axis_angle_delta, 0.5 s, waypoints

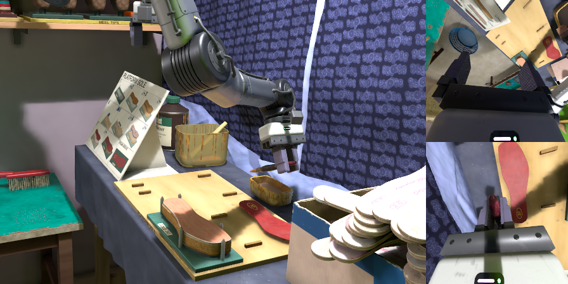R 331 -485 136, -29 -38 -88, -80 60 1, 15. L 373 -66 388, 0 0 -100, 0 -100 0, 94. Camera -696 -827 493, 85 45 -27, 48 -88 5

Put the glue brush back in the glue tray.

right position: 5.3 0.8 -6.4; rotation: 0.78 -0.61 -0.15 3.8; gripper: 0.7
left position: 0.0 0.0 0.0
